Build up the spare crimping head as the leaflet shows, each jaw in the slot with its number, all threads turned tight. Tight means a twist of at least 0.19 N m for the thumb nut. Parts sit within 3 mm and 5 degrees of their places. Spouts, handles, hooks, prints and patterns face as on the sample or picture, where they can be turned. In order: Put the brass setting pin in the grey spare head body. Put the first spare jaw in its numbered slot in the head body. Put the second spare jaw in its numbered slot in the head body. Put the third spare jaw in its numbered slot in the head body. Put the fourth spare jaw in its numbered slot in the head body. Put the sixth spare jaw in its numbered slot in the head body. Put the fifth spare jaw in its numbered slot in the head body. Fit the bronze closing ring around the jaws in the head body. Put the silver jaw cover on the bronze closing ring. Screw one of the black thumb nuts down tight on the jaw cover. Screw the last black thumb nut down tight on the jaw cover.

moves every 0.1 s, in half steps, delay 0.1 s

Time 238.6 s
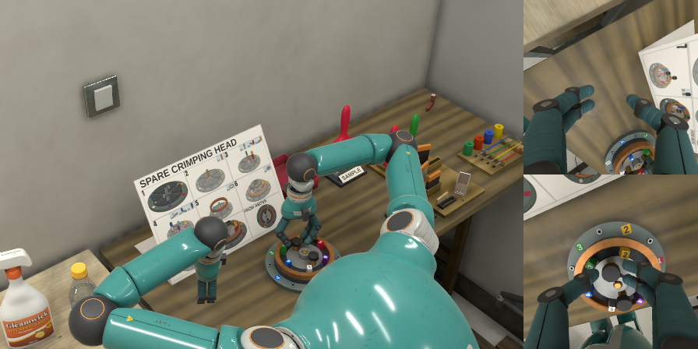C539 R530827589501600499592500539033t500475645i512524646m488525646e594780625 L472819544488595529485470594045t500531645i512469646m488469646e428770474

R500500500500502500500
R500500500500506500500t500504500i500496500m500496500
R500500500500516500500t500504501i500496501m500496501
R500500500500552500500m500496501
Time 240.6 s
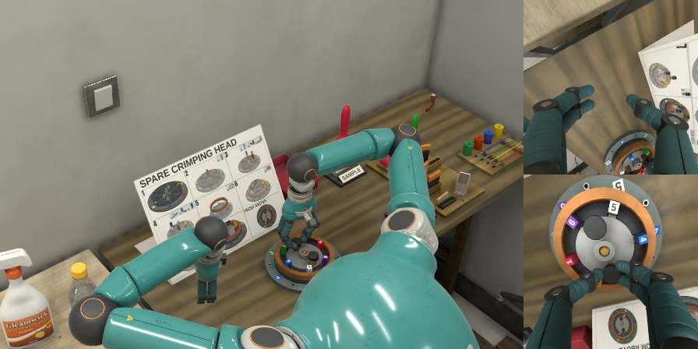C539 R530828589501600499410500456016t500482645i512514646m488516646e595775625 L472819544488595529485470594045t500531645i512469646m488469646e428770474

R499498501500606500500
R499498501500582500500
R499498501500554500500
R499498501501538499500
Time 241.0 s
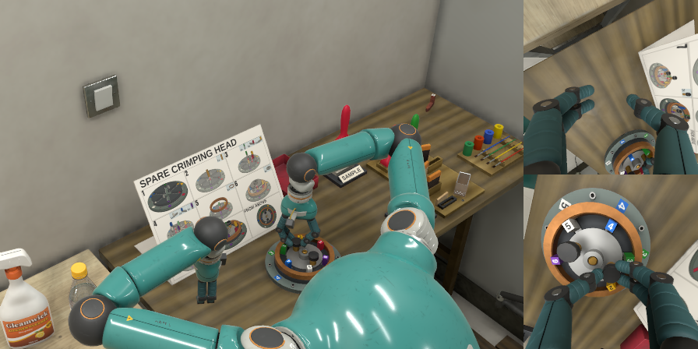C539 R530828589500600499406501533016t500482645i512514646m488516647e596774625 L472819544488595529485470594045t500531645i512469646m488469646e428770474

R499498501501536499500
R500498503500536500500
R500498503500536500500
R500498503500538500500e501488499
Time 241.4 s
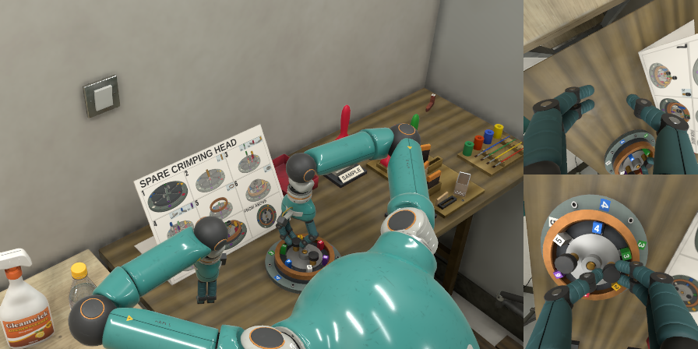C539 R530828589501600499418501558016t500482645i512514646m488516646e595774625 L472819544488595529485470594045t500531645i512469646m488469646e428770474

R500498503500536500500
R501498501500536500500
R501498501500536500500
R501498501500536500500
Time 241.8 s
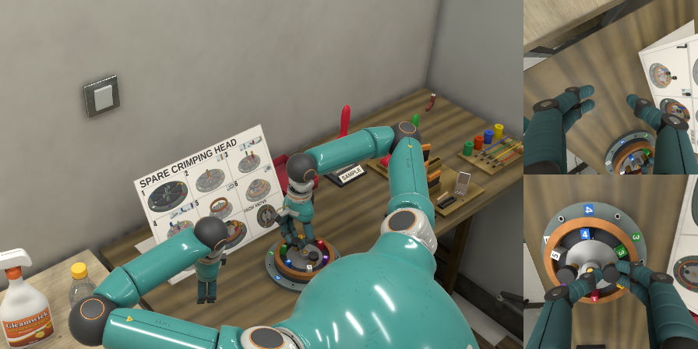C539 R530828589501600499435501576016t500482645i512514646m488516646e595773625 L472819544488595529485470594045t500531645i512469646m488469646e428770474

R501498501500542500500
R501498501500568500500
R501498501500594500500
R501498501500608500500
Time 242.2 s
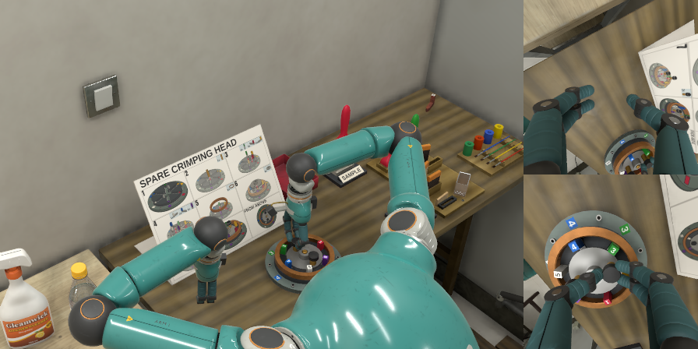C539 R530828589500600499476501597016t500482645i512514646m488516646e596773625 L472819544488595529485470594045t500531645i512469646m488469646e428770474

R501498501500612500500
R501498501500610500500
R503498500499604499500e501490499
R503498500499566499500
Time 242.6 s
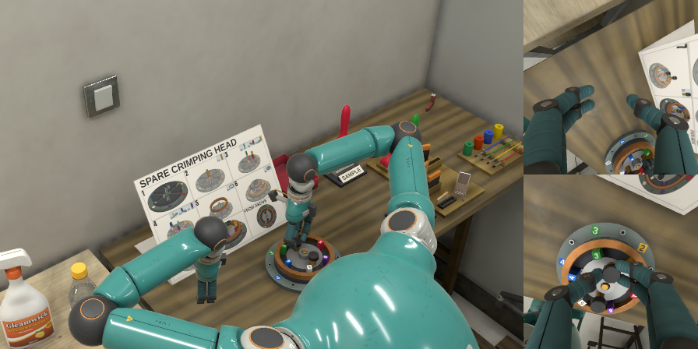C539 R530828589500600499546501589016t500482645i512514646m488516646e596772625 L472819544488595529485470594045t500531645i512469646m488469646e428770474

R500500500500484500500
hold
hold
hold
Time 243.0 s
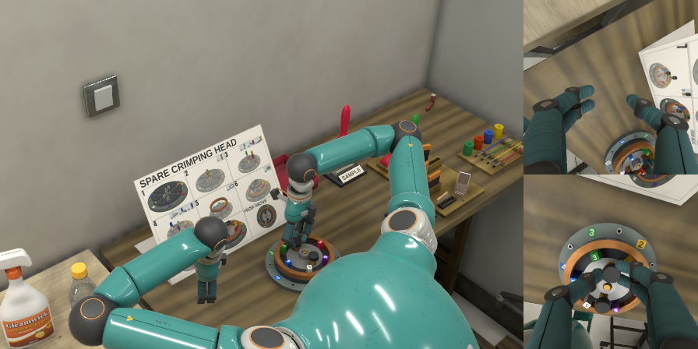C539 R530828589500600499556501583016t500482645i512514646m488516646e596772625 L472819544488595529485470594045t500531645i512469646m488469646e428770474

hold
Rt500523489i500484494m500481492
Rt500508497i500495498m500493498
R500500500500498500500t500499500i500501500m500501500
R500500500500494500500t500498500i500502500m500502500
R500500500500476500500t500497500i500503500m500503500
R501500499500456500500t500497500i500504500m500504500
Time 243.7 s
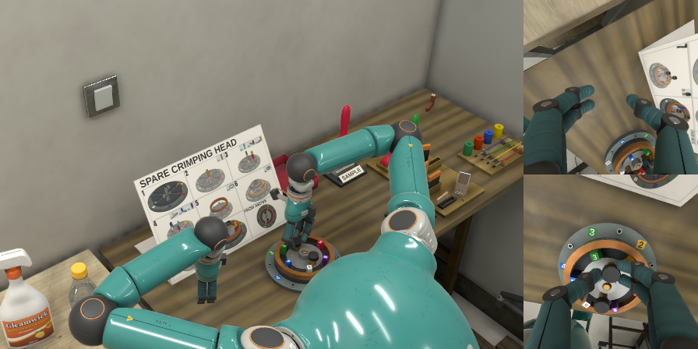C539 R530828589500600499553500585021t500479645i512517646m488518647e596772625 L472819544488595529485470594045t500531645i512469646m488469646e428770474

R501498499500432500500t500495500i500507500m500507500
R501498501500412500500
R501500501500402500500t500498500m500503500
R500500500500400500500
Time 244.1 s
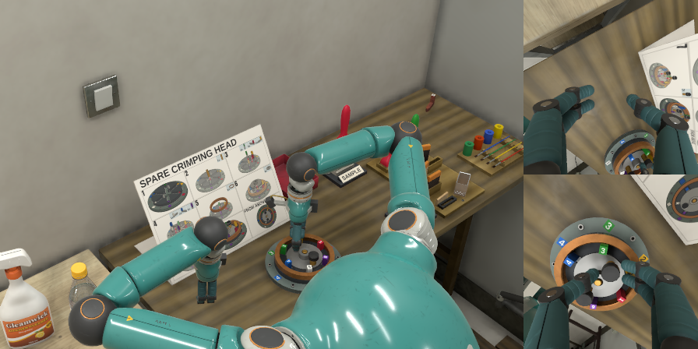C539 R530827590500600499500501600032t500474645i512523646m488524647e596772625 L472819544488595529485470594045t500531645i512469646m488469646e428770474

R499500499500400500500
R500500500500400500500
R500500500500400500500
R500500500501408501500e503498500
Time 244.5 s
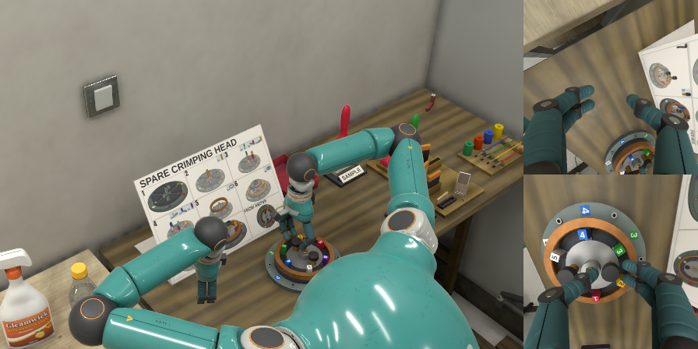C539 R530827589500600499432501573033t500474645i512524646m488524647e595774625 L472819544488595529485470594045t500531645i512469646m488469646e428770474

R500500500500442500500
R500498500500480500500
R500500500500496500500
hold
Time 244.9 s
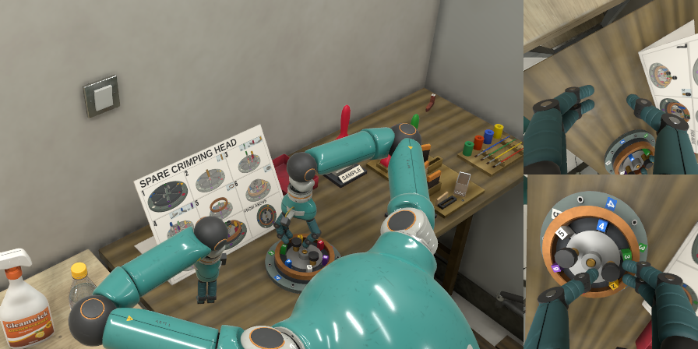C539 R530827589500600500411500545033t500474645i512524646m488524647e596774625 L472819544488595529485470594045t500531645i512469646m488469646e428770474

hold
R500500500500502500500t500504500i500497501m500495500
R500500500500504500500t500505500i500496501m500494500
R500500500500506500500t500505500i500495500
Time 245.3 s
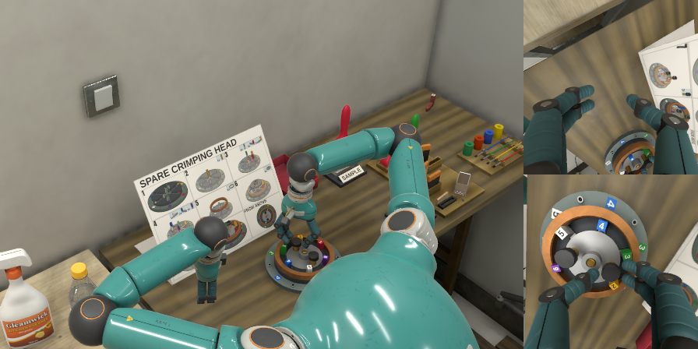C539 R530827589500600500411500545032t500475645i512524646m488523647e596774625 L472819544488595529485470594045t500531645i512469646m488469646e428770474

R500500500500510500500t500505500i500494500m500494500
R500500500500522500500t500499500i500494500m500494500
R500500500500532500500t500499500i500495500m500494500
R500500500500538500500t500506498i500496498m500496498
